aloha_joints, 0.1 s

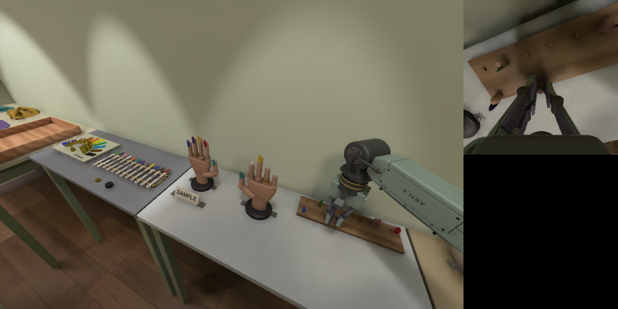R joints 62 100 -83 103 -79 94 -118, 713 -81 839, 0 0 -100, -33 -94 0, 14. Torso joints 569. Base. Camera 235 41 1319, 75 39 -54, 46 -89 0
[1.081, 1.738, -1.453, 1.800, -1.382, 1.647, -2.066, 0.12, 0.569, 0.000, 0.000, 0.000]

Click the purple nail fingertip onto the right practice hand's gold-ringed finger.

[1.077, 1.768, -1.419, 1.780, -1.346, 1.677, -2.072, 0.00, 0.569, 0.000, 0.000, 0.000]
